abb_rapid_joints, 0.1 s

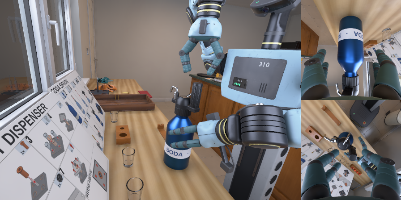R joints 143 3 -119 76 -33 87 110, 427 25 1212, 0 0 -100, -60 80 0, 51, tips 19 -34 131, 19 33 131, -19 34 131, -19 -34 131. L joints 88 57 -102 106 -41 46 17, 446 62 1009, -6 -82 -57, 100 -8 0, 112, tips 19 66 131, 19 -66 131, -19 -66 131, -19 66 132. Torso joints 726. Base. Camera 758 378 1253, -43 -85 -31, -90 43 7
T_ROB_R: MoveAbsJ [143.3,2.8,-118.6,76.4,-33.2,86.6,110.3], vmax, fine, tool0;
T_ROB_R: g_MoveTo 51.2;
T_ROB_R: Set_thumb [18.8,-34.4,131.2];
T_ROB_R: Set_index [18.6,33.0,130.9];
T_ROB_R: Set_middle [-18.6,33.5,131.1];
T_ROB_R: Set_ring [-18.6,-33.6,131.5];
T_ROB_L: MoveAbsJ [88.0,56.5,-101.5,105.5,-41.2,46.1,17.2], vmax, fine, tool0;
T_ROB_L: g_MoveTo 111.7;
T_ROB_L: Set_thumb [18.6,65.7,131.4];
T_ROB_L: Set_index [18.6,-65.8,131.3];
T_ROB_L: Set_middle [-18.6,-66.2,131.2];
T_ROB_L: Set_ring [-18.6,65.5,131.7];
Set_torso [726.4];
Set_base [0.0,0.0,0.0];

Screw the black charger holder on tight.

T_ROB_R: MoveAbsJ [145.0,5.0,-118.2,77.0,-32.9,88.9,109.5], vmax, fine, tool0;
T_ROB_R: g_MoveTo 59.5;
T_ROB_R: Set_thumb [18.8,-37.7,131.0];
T_ROB_R: Set_index [18.6,37.6,130.7];
T_ROB_R: Set_middle [-18.6,38.1,130.9];
T_ROB_R: Set_ring [-18.6,-38.2,131.3];
T_ROB_L: MoveAbsJ [90.6,59.2,-102.2,105.3,-38.9,49.5,15.6], vmax, fine, tool0;
T_ROB_L: Set_thumb [18.6,66.2,131.4];
T_ROB_L: Set_index [18.6,-66.1,131.3];
T_ROB_L: Set_middle [-18.6,-66.4,131.3];
Set_base [0.0,-0.1,0.0];
